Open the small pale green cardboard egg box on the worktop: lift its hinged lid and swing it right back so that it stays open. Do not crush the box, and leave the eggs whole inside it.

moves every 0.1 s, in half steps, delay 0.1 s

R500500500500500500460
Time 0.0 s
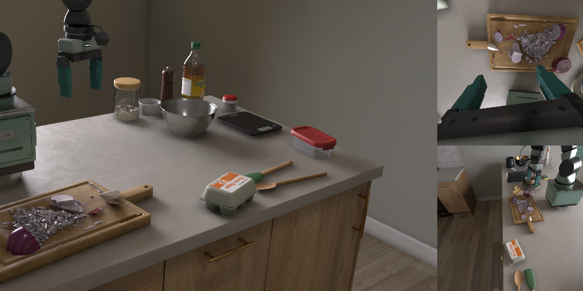C521 R427607604504600495448497414094e352513605

R517508510500500497460
R541522525498500496460
R563536542498500493460
R579544551497500490460
R585548553497500490460
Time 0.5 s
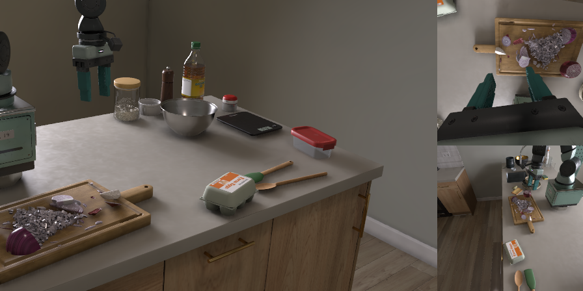C521 R439614611508599493448498414044e365514604

R587552555497500490460
R588554556497500490471
R587554555497498490500
R586554552496498489500e599538514
R586556552496500489500e596542522
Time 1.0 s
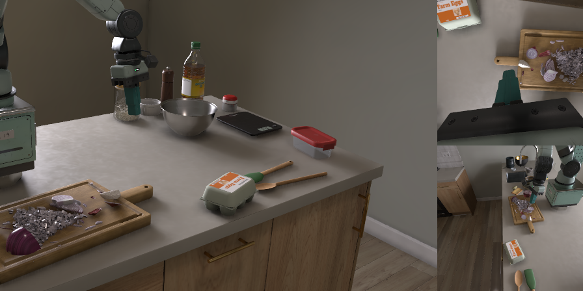C521 R462628625516598490449500414000e392523604

R587560550496500489500e595548523
R584560545497500490500e589560511
R584564545497500490500e589574504
R582566541496500489500e583584499
R581572538496500489500e578594499
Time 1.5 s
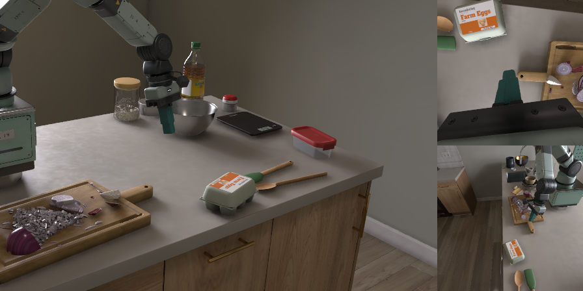C521 R487647639525596486449501414000e417541607

R578574533496500489500e572594507
R574580528496500489500e566600509
R570586520494500491500e559602514
R555582506495500494500
R538566496495500494500
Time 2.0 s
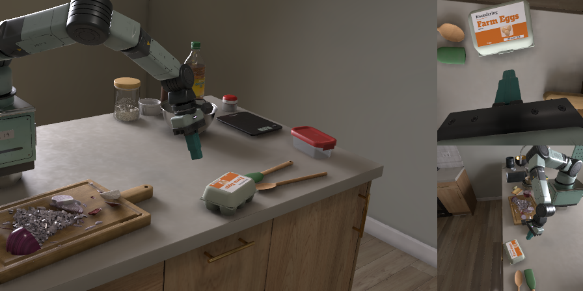C521 R504669644531593482449500414000e434566610

R522544494
R510516497498500499500
hold
hold
hold
R500500500
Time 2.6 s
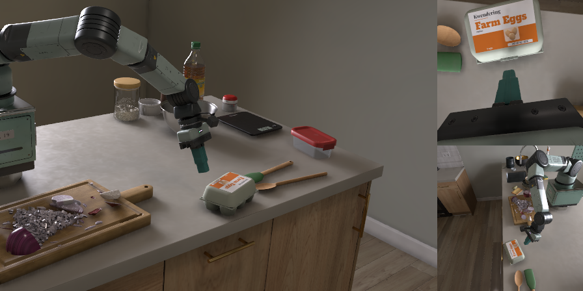C521 R506672644532593481449500414000e436571612

R500506500
R502528497500502497500
R508548493498502496500
R512552491496500495500
R514546491496500495500
R514532491498500496500
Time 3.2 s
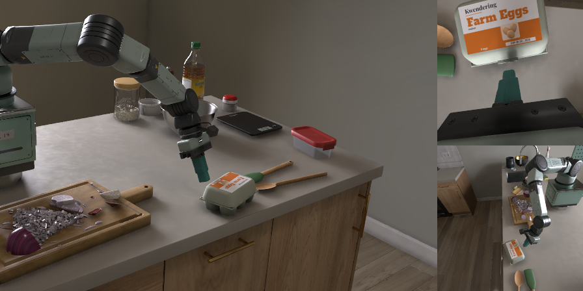C521 R508683642535591479448500414000e438579613

R510518493500500497500
R509508494
R509498494
R505492496
R505486496
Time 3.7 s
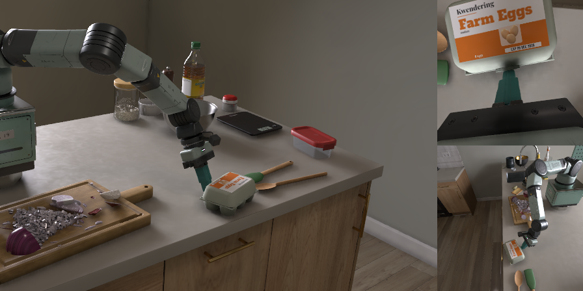C521 R511684640536591478448500414000e439581613

R504480498
R505474496
R506466495
R510456493
R517448488498496499500
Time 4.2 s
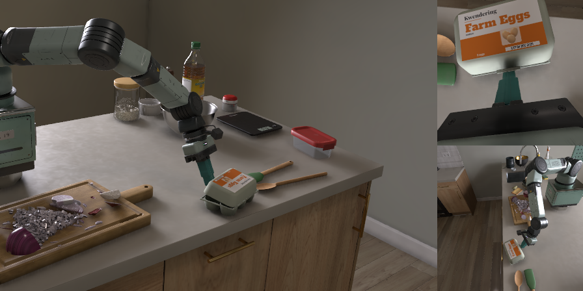C521 R512676639536591478448500414000e437576612

R524446485497490498500
R530446480498488496500
R538448476498486496500
R547454470498486496500
R554460468498486493500
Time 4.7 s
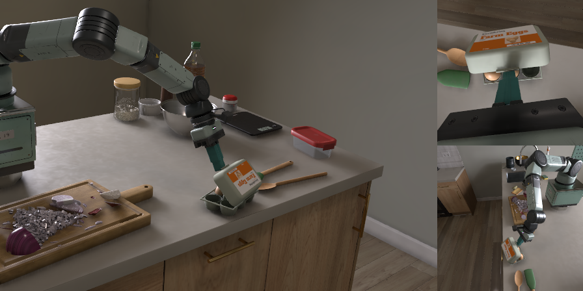C521 R521662633541589481458500409000e435571609

R557470463498486493500
R560478460496486492500
R561488461497486490500
R562498464497488490500
R561508461497488490500
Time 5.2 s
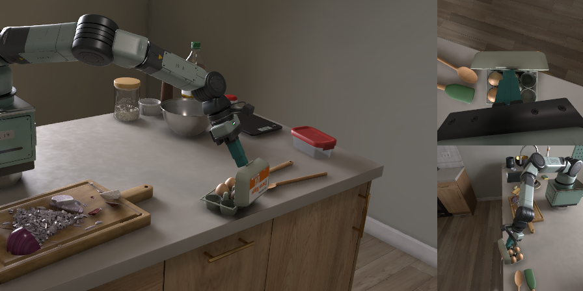C521 R536657624549586484469500405000e436578608

R559516464499488492500
R555526466499488492500
R545528473498490493500e514550525
R526520485498494496500e510526520
hold
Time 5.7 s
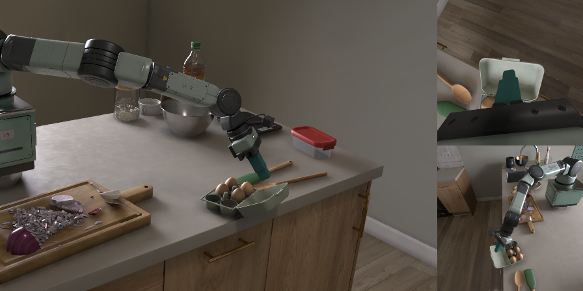C521 R549663616555582488478500402000e439592612

hold
hold
R489478504500500503540
R478456513503500510540
R468442519504500515540
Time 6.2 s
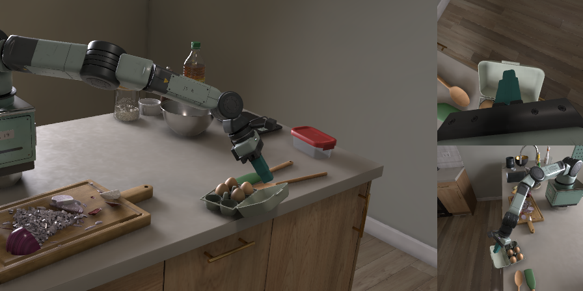C521 R548659617554584488479500402012e439587611

R461436526504500518540
R456436525504500518540
R454438528504500518540
R455450527502500517539
R459460525502500514500
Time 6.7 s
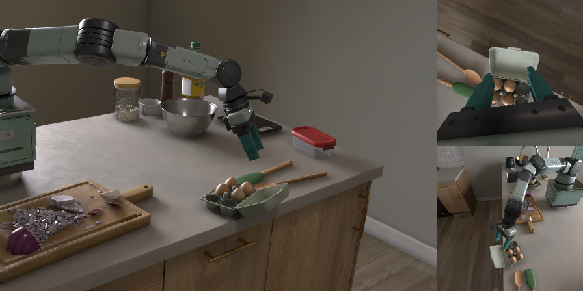C521 R536642624540591491479500402084e435573609

R475482514
R491494506
hold
hold
hold
